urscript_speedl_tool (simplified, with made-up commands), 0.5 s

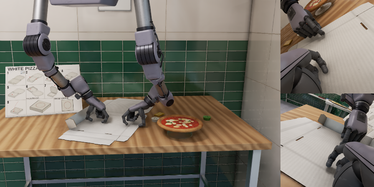R -35 500 1316, -15 96 -24, -97 -11 20, 34, tips 13 13 111, 24 79 112, 5 44 74, -11 40 66, -27 37 59. L -228 501 1373, -9 100 -1, -100 -9 2, 29, tips 15 -17 109, 24 -79 111, 5 -44 74, -11 -40 67, -27 -37 60. Base. Camera 506, 0 24 97, 100 0 0

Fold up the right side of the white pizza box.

right: speedl(in_tool([0.004, -0.009, -0.011, -0.07, -0.01, -0.02]), a=5)
right: rq_move(186)
right: set_thumb([0.006, 0.000, 0.000])
right: set_index([0.000, 0.000, 0.000])
right: set_middle([0.000, 0.000, 0.000])
right: set_ring([0.000, 0.000, 0.000])
right: set_little([0.000, 0.000, 0.000])
left: speedl(in_tool([-0.013, 0.029, -0.019, -0.09, -0.04, 0.01]), a=5)
left: rq_move(150)
left: set_thumb([0.000, 0.001, 0.003])
left: set_index([0.000, 0.005, 0.003])
left: set_middle([0.000, 0.000, 0.000])
left: set_ring([0.000, 0.000, 0.000])
left: set_little([0.000, 0.000, 0.000])
set_base([0.000, 0.000, 0.000])
